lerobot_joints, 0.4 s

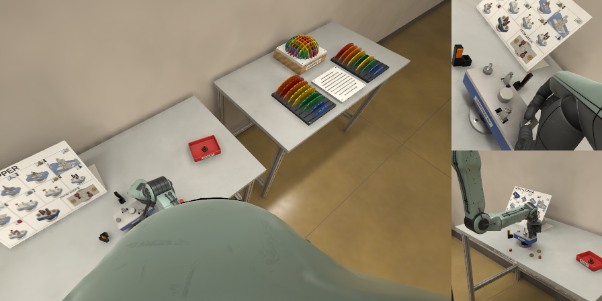R joints -28 -2 95 19 -61 -31, 455 287 79, -1 1 -100, 57 82 0, 3, tips 22 39 129, 25 69 131, 8 53 80, -13 50 71. Torso joints 842. Base. Camera 98 -10 988, 53 -8 -85, -15 -99 0
{"j1.pos": -28.0, "j2.pos": -1.9, "j3.pos": 94.6, "j4.pos": 19.2, "j5.pos": -60.5, "j6.pos": -31.2, "grip.pos": 2, "thumb_x.pos": 22.4, "thumb_y.pos": 39.0, "thumb_z.pos": 128.9, "index_x.pos": 24.8, "index_y.pos": 69.1, "index_z.pos": 130.9, "middle_x.pos": 7.8, "middle_y.pos": 52.7, "middle_z.pos": 80.0, "ring_x.pos": -13.5, "ring_y.pos": 50.5, "ring_z.pos": 71.3, "t1.pos": 842.1, "forward.pos": 0.0, "left.pos": 0.0, "turn_left.pos": 0.0}

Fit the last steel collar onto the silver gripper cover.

{"j1.pos": -27.9, "j2.pos": -1.8, "j3.pos": 94.6, "j4.pos": 19.6, "j5.pos": -60.7, "j6.pos": -31.9, "grip.pos": 4, "thumb_x.pos": 22.3, "thumb_y.pos": 38.0, "thumb_z.pos": 129.0, "index_x.pos": 24.7, "index_y.pos": 70.0, "index_z.pos": 130.9, "middle_x.pos": 7.8, "middle_y.pos": 52.7, "middle_z.pos": 80.8, "ring_x.pos": -13.5, "ring_y.pos": 50.5, "ring_z.pos": 71.2, "t1.pos": 842.0, "forward.pos": 0.1, "left.pos": 0.0, "turn_left.pos": 0.0}
